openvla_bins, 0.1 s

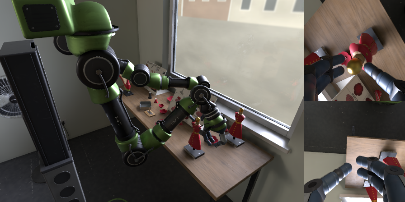R 265 179 792, 15 80 58, -66 -36 66, 7, tips 0 -13 145, 12 11 146, -12 11 147. L 283 108 1139, 32 85 43, -94 21 28, 32, tips 0 25 146, 12 -25 146, -12 -24 146. Base. Camera 1737, -2 -87 -49

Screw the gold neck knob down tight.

128 128 128 128 128 128 15 128 128 128 128 128 128 128 128 128 128 129 128 127 91 108 66 128 128 128 128 128 128 128 128 128 128 128 128
